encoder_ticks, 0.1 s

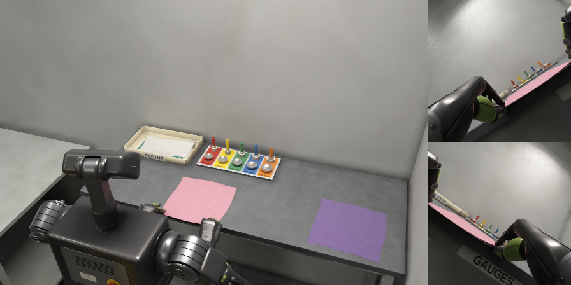R joints 13 46 -68 125 -69 -63 97, 423 -119 13, 83 12 -54, 54 8 84, 0, tips 16 40 125, 17 53 126, 7 44 64, -10 41 57, -21 41 52. L joints 26 42 -83 122 -66 -74 98, 428 88 13, 84 -11 -53, -52 6 -85, 0, tips 14 -36 124, 17 -47 124, 7 -44 65, -10 -40 58, -22 -41 53. Torso joints 390. Base. Camera -607 -575 1172, 76 31 -57, 35 -93 -5
2198,2572,1274,3467,1266,1333,3154,0,16,40,125,17,53,126,7,44,64,-10,41,57,-21,41,52,2346,2521,1102,3433,1292,1207,3168,0,14,-36,124,17,-47,124,7,-44,65,-10,-40,58,-22,-41,53,390,0,0,2048

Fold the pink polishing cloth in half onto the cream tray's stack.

2200,2574,1276,3473,1273,1333,3148,0,17,58,119,20,36,119,7,45,63,-10,41,57,-21,42,51,2347,2524,1104,3441,1296,1207,3162,0,16,-51,119,20,-34,118,7,-44,63,-10,-41,57,-22,-42,51,390,0,0,2048
